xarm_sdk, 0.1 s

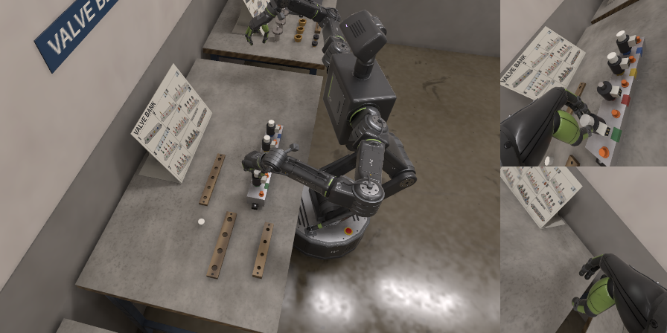R 342 -472 219, 1 0 -100, 100 0 1, 44, tips 15 17 124, 24 77 125, 6 77 125, -10 41 66, -22 39 60. L 443 228 128, 3 -2 -100, -49 87 -3, 16, tips 15 -28 124, 23 -60 126, 6 -59 125, -10 -43 56, -22 -42 51. Base. Camera 562 1020 1212, -7 -60 -80, -99 13 -1
right.set_servo_cartesian([342.2, -471.9, 218.8, 179.4, 0.1, 90.0])
right.set_gripper_position(394)
right.move_thumb(15.1, 17.1, 124.0)
right.move_index(23.9, 76.5, 125.4)
right.move_middle(6.4, 76.7, 125.4)
right.move_ring(-9.7, 40.6, 65.8)
right.move_little(-21.5, 38.7, 59.9)
left.set_servo_cartesian([442.5, 228.2, 127.7, -178.4, 0.9, -150.5])
left.set_gripper_position(144)
left.move_thumb(15.1, -28.3, 124.1)
left.move_index(23.3, -60.0, 125.7)
left.move_middle(5.8, -59.2, 124.7)
left.move_ring(-10.1, -42.7, 55.7)
left.move_little(-22.0, -41.8, 51.0)
base.move(0.0, 0.0, 0.0)

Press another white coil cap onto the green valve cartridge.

right.set_servo_cartesian([342.1, -471.9, 218.8, 179.3, 0.2, 90.0])
right.set_gripper_position(397)
right.move_thumb(15.1, 17.2, 124.0)
right.move_index(23.8, 76.7, 125.6)
right.move_ring(-9.7, 40.2, 65.2)
right.move_little(-21.4, 38.6, 59.9)
left.set_servo_cartesian([441.4, 228.6, 120.5, -178.4, 0.9, -150.5])
left.set_gripper_position(12)
left.move_thumb(16.1, -47.3, 118.1)
left.move_index(22.3, -48.0, 121.7)
left.move_middle(5.8, -53.2, 121.7)
left.move_ring(-10.6, -42.2, 56.0)
left.move_little(-21.7, -41.8, 51.1)
base.move(0.0, 0.1, 0.0)
